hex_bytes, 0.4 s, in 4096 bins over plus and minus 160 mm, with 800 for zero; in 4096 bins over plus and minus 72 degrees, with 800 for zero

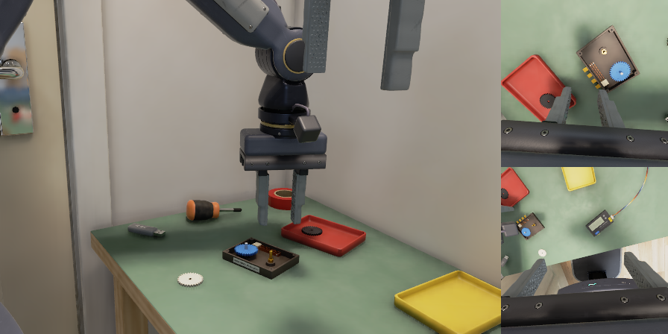R 87 39 439, 0 100 0, 39 0 -92, 110. L 50 269 668, 1 100 1, -99 1 -17, 37. Camera 319, 1 29 96, 100 -3 0

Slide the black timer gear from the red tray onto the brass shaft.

8067FF8028008008000006A657A85A7FA802795A9C
